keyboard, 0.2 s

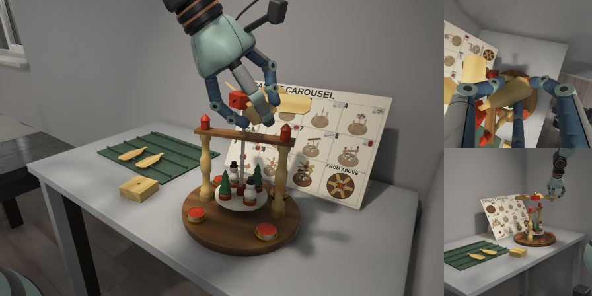R 61 123 420, 55 83 5, -64 46 -61, 47, tips 0 -33 147, 26 15 147, -27 16 147. Base. Camera 399, 0 40 92, 100 -1 0

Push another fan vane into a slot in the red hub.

> w2 x15
